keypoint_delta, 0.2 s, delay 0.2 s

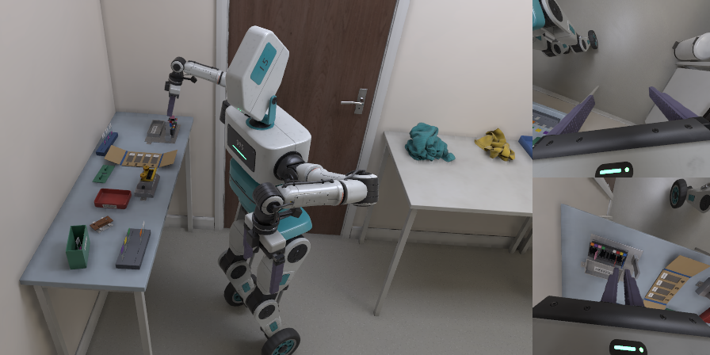R -395 1123 1979, -21 98 -2, 15 2 -99, 13. L 56 950 836, 0 100 0, 52 0 -85, 128. Base. Camera 1262, 4 60 80, 100 -7 0

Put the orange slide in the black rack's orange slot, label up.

R501497401494500492510500485 L500500500 B500500500
